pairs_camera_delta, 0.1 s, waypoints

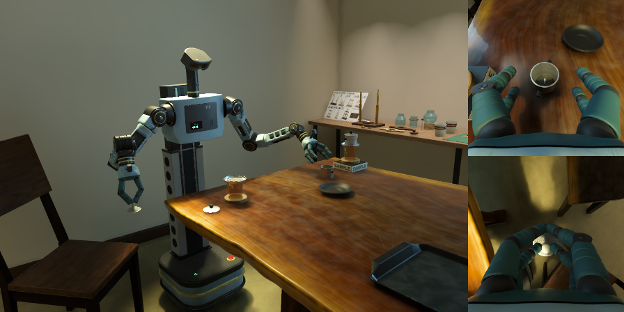R -384 167 1394, 20 97 -12, -92 14 -37, 0, tips 19 -4 130, 19 6 130, -19 13 131, -19 -14 131. L 455 5 1931, 48 69 -54, -83 17 -53, 89, tips 19 53 131, 19 -53 131, -19 -53 131, -19 53 131. Base. Camera 609, -5 -97 -25

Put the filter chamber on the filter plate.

R: position x=+0 y=+1 z=+0 thumb thumb_x=+0 thumb_y=+17 thumb_z=-10 index index_x=+0 index_y=-27 index_z=-18 middle middle_x=+0 middle_y=-31 middle_z=-18 ring ring_x=+0 ring_y=+31 ring_z=-18 | L: position x=+2 y=+2 z=+0 rotation rx=+0.2 ry=+0.2 rz=-0.4 grip=+1 thumb thumb_x=+0 thumb_y=+0 thumb_z=+0 index index_x=+0 index_y=+0 index_z=+0 middle middle_x=+0 middle_y=+0 middle_z=+0 ring ring_x=+0 ring_y=+1 ring_z=+0 | base forward=-1 left=+0 turn_left=+0.0
